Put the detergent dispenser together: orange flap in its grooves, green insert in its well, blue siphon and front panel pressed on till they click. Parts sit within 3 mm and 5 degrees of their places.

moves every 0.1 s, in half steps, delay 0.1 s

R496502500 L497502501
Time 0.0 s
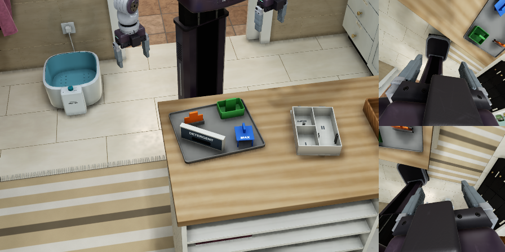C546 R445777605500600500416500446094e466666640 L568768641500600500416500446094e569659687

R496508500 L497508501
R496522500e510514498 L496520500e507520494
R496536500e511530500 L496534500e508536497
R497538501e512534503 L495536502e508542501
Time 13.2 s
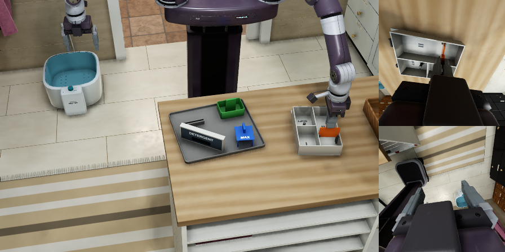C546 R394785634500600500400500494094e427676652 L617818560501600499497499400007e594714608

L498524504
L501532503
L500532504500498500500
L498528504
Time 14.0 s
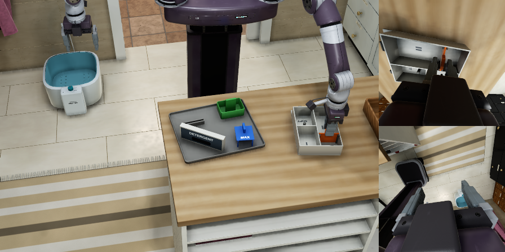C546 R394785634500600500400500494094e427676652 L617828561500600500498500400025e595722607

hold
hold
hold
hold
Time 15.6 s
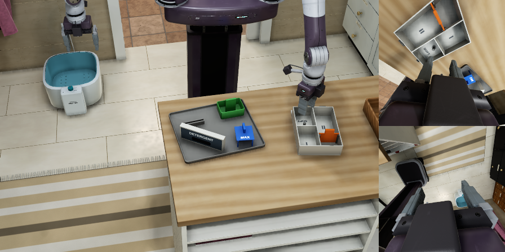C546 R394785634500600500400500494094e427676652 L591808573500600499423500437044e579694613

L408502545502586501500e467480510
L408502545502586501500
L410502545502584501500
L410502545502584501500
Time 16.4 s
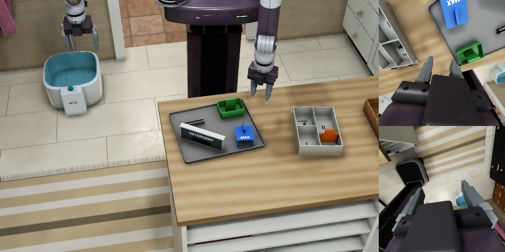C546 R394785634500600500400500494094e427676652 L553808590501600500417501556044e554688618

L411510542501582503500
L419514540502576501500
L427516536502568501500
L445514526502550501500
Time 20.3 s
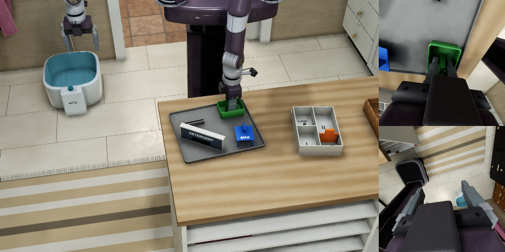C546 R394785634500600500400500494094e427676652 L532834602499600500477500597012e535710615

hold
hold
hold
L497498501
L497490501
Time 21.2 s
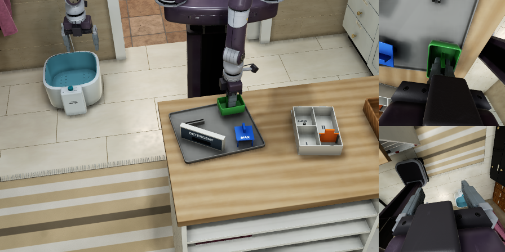C546 R394785634500600500400500494094e427676652 L533828602499600500477500597012e536704617

L526430481501482498500
L551450464501468498500
L574468447501456498500
L591486438501446498500
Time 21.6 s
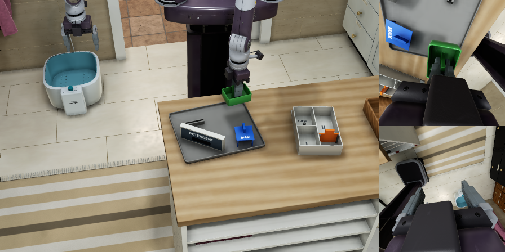C546 R394785634500600500400500494094e427676652 L541812596500600500460500592012e548690619

L599496430500442500500
L601500431501440498500
L603502430499440497500
L603504432499440497500
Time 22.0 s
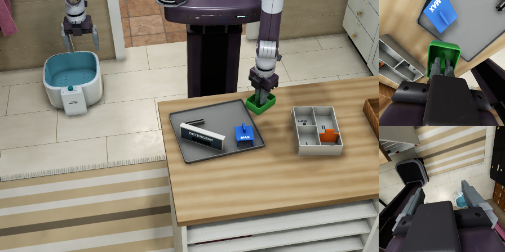C546 R394785634500600500400500494094e427676652 L564810581499600501425498566012e564693613

L603508432499440497500
L600514433499442497500
L594520437499444497500
L581524446497452497500
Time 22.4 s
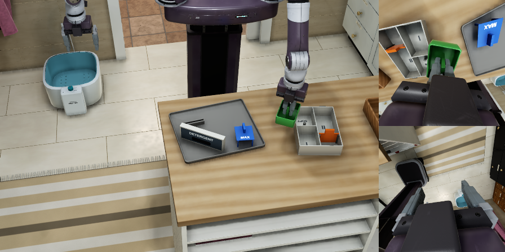C546 R394785634500600500400500494094e427676652 L586812567499600501404499527012e578702608

L562524460497464497500
L540518474498476499500
L519510487498488499500
L506504496
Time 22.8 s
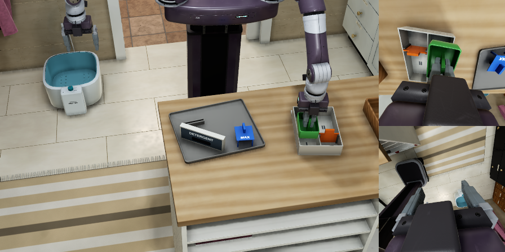C546 R394785634500600500400500494094e427676652 L598816559499600501400499504012e584710606

hold
hold
hold
L497500501500498500500
L497504501499498497500
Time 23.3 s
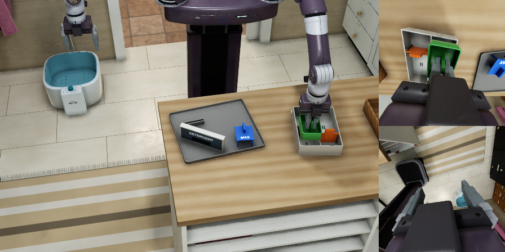C546 R394785634500600500400500494094e427676652 L599817559500600500400500503012e584710606

L499512502494500493500
L498518504491500490500
L497518503490500487500
L497516503491500490500
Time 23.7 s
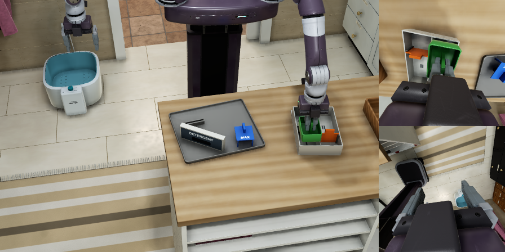C546 R394785634500600500400500494094e427676652 L599820558507600495400507502012e582711606

L497514503
L497510503
L494506504
L493508506504500502500
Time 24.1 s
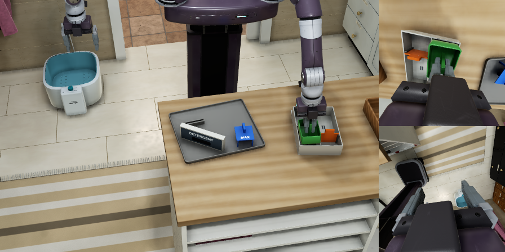C546 R394785634500600500400500494094e427676652 L599822559509599493400509502012e581711606

L497514503508500508500
L499514502507500510500
hold
hold
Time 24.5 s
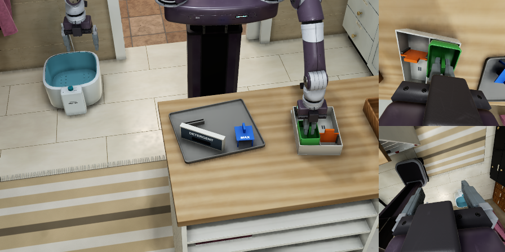C546 R395785634500600500400500494094e427676652 L599824559504600497400504502012e583715605

hold
hold
hold
hold
hold
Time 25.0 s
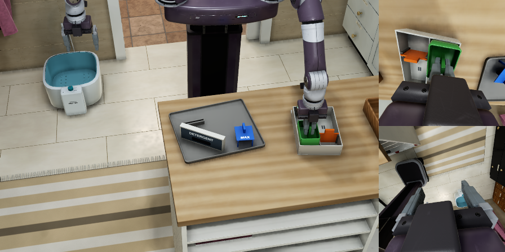C546 R394785634500600500400500494094e427676652 L599824559504600497400504502012e583715605

hold
L499506502
L499514502
L499524502502500501500
L499532502501500503500
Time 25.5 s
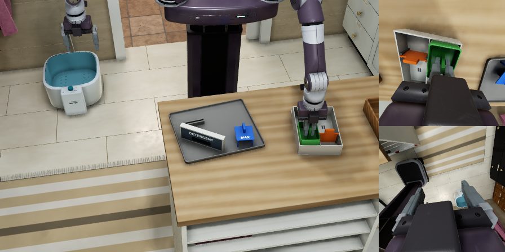C546 R394785634500600500400500494094e427676652 L599827559503600498400503502012e583718604

L499534502501500503500
L497528501
L497518501500500500500
L497512501500500500512
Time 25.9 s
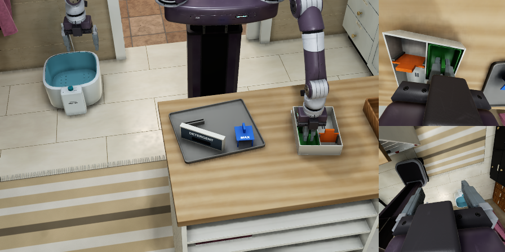C546 R394785634500600500400500494094e427676652 L599833559502600499400502503012e584724603

hold
hold
L498500504
hold
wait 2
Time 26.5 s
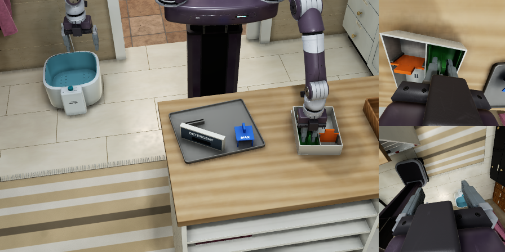C546 R394785634500600500400500494094e427676652 L599834559502600499400502503024e584724603

L497488503
L497472503500500500508
L496448500
L493432501500500500520
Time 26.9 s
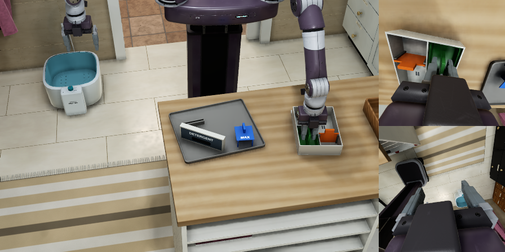C546 R394785634500600500400500494094e427676652 L599828559502600498400502503032e584718604

L476424505502498501500
L454426510504498502500
L425442515504498502500
L400460519504496502500
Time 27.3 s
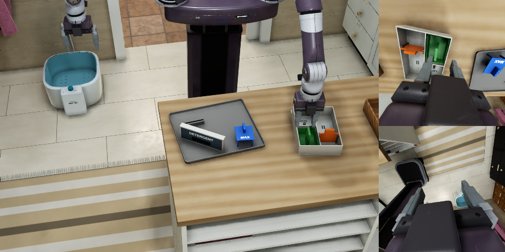C546 R394785634500600500400500494094e427676652 L590812560501600499400501501045e578705607

L385478521502494501500
L377492522502494501500
L374502523502494501500
L378510524502494501500
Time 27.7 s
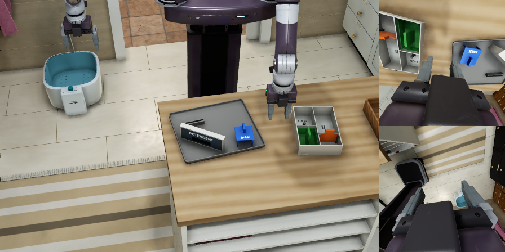C546 R394785634500600500400500494094e427676652 L567809564501600500400501497045e566700609

L387514522499496502500
L402516518499496502500
L431514513
L457512507
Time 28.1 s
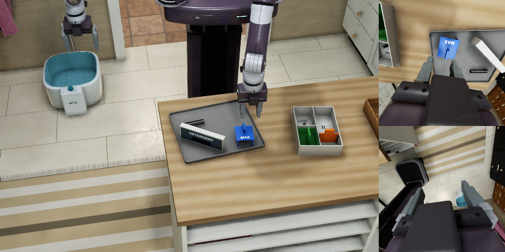C546 R394785634500600500400500494094e427676652 L544812568501600500400501494045e550702610

L477508503
hold
hold
L497500501
L497502501500500500484
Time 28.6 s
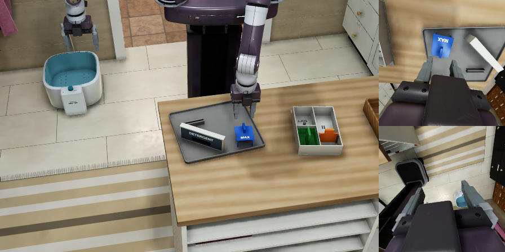C546 R394785634500600500400500494094e427676652 L542813568500600500400500494045e548703610

L500512500
L500526500500500500492
L501542498
L503554499
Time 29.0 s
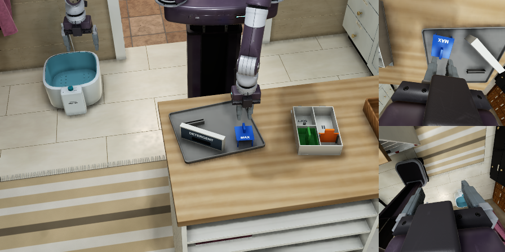C546 R394785634500600500400500494094e427676652 L542816568500600500400500494026e549707609

L502556501498500499500
L499552502
L497536501
L497522501
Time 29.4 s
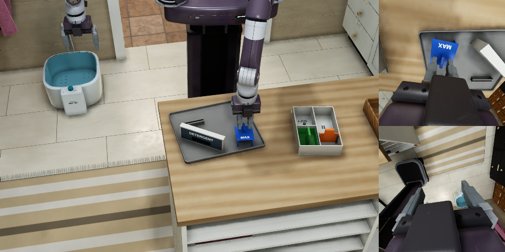C546 R394785634500600500400500494094e427676652 L543828568500600500400500494026e548715606

L497512501
hold
hold
hold
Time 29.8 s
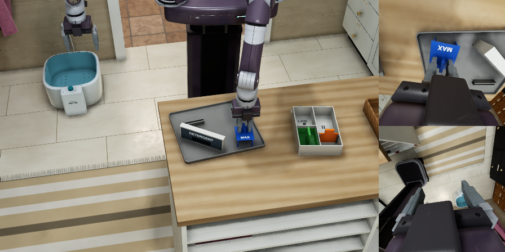C546 R394785634500600500400500494094e427676652 L543830568500600500400500494026e548716606

L497500501500500500474
hold
hold
hold
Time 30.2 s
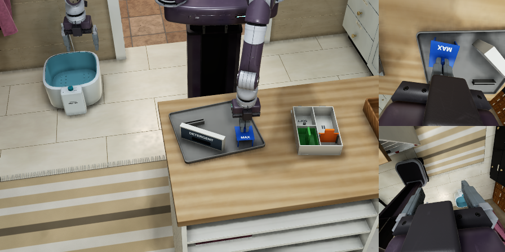C546 R394785634500600500400500494094e427676652 L543829568500600500400500494007e548716606

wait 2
L497496501
L497488501
L497470501
L496446498
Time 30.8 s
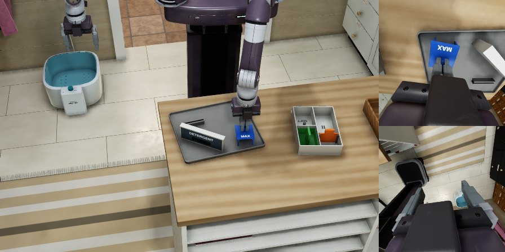C546 R394785634500600500400500494094e427676652 L543826568500600499400500494007e548713607

L500428500501496498500
L505420502501486498500
L517432505502468501500
L532456507502448501500
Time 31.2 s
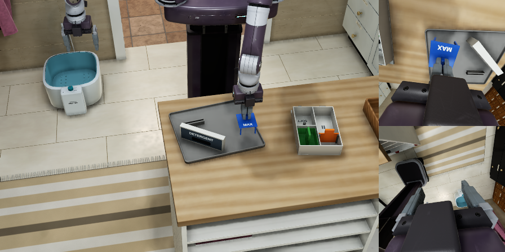C546 R394785634500600500400500494094e427676652 L545810568500600499402500482007e551700611

L542476508503430499500
L551488509503420499500
L552494510500416500500
L552496510499416497500
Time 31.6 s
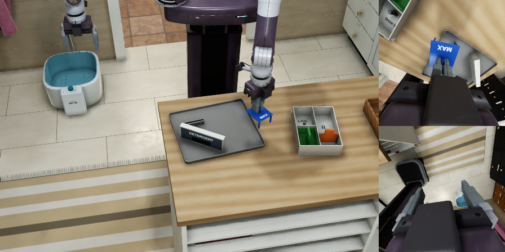C546 R394785634500600500400500494094e427676652 L556806570499600500428500430007e558695612

L552498510501414498500
L552500510501412498500
L552500510501414498500
L553500513499414497500
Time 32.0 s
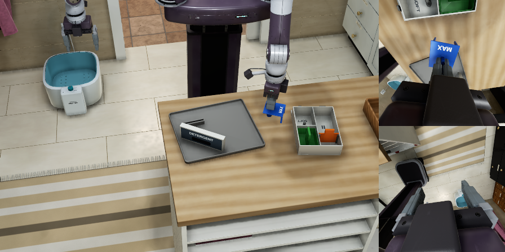C546 R394785634500600500400500494094e427676652 L568806572500600501486501401007e565693613

L552502512499414497500
L552504510500414500500
L552504510500414500500
L552506510501416498500
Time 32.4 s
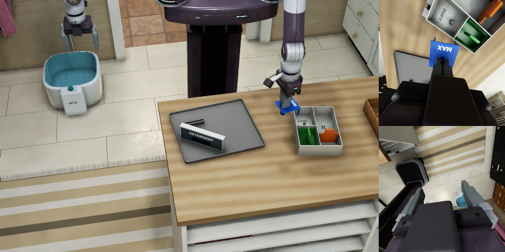C546 R394785634500600500400500494094e427676652 L580806575499600500550501413007e573692614

L552510512501416498500
L552512512501414498500
L551514509499416497500
L549516509499420497500
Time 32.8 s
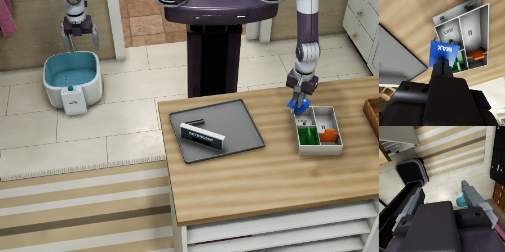C546 R394785634500600500400500494094e427676652 L592809577499600500592501460007e581694615

L539516511501434498500
L527512508501454498500
L514506504501474498500
hold
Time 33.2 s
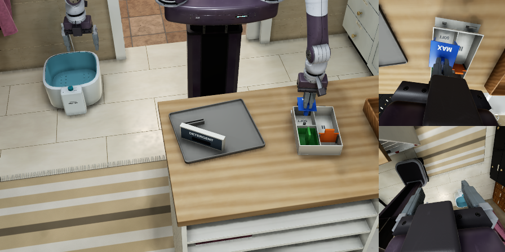C546 R394785634500600500400500494094e427676652 L599811578500600501600500497007e585696615

hold
hold
hold
L497508503
L497516503
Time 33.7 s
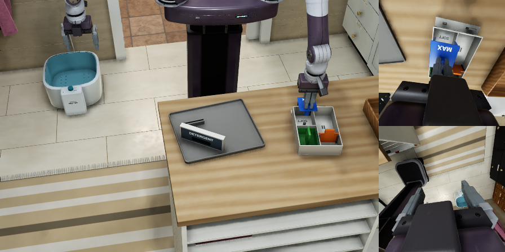C546 R394785634500600500400500494094e427676652 L599811578500600501600500497007e585696614

L497526503498500499500
L497534503
L497538503499500497500
L497536501
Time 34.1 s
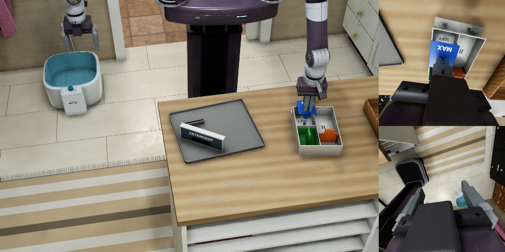C546 R394785634500600500400500494094e427676652 L599817579500600500600500497007e585701612

L497532501
L497526503
L497516501
L497510503
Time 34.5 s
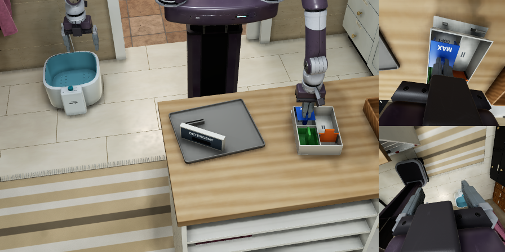C546 R394785634500600500400500494094e427676652 L599824579501600500600499497007e586706611

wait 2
L497500501
hold
L497502501
L497508501
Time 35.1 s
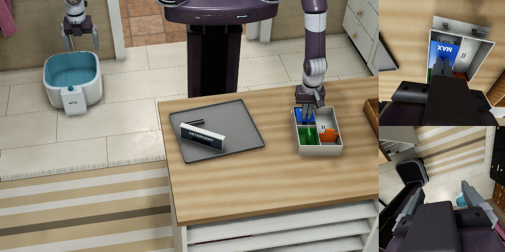C546 R394785634500600500400500494094e427676652 L599825579501600500600499497007e586706610

L497516501
L498520504
L498520504
L497518501
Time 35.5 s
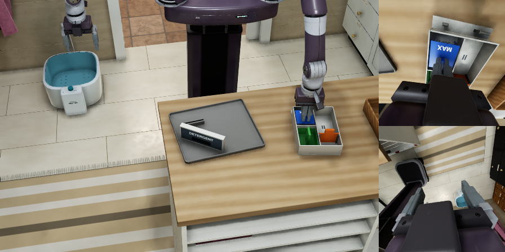C546 R394785634500600500400500494094e427676652 L600829579501600500600499497007e586710609

L497520501
L497524503
L497530503500500500500
hold
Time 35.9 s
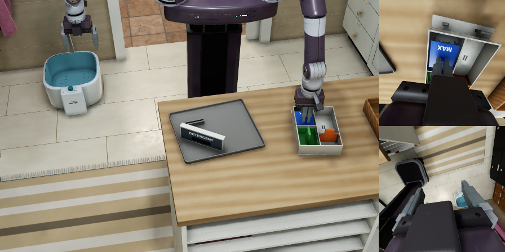C546 R394785634500600500400500494094e427676652 L600829579501600499600499497007e587711609

L497528501
L497520501
L497510501
L497502501
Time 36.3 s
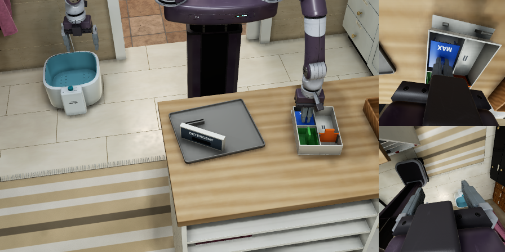C546 R394785634500600500400500494094e427676652 L600829579501600499600499497007e587710609

L497496501
L497494501
hold
hold
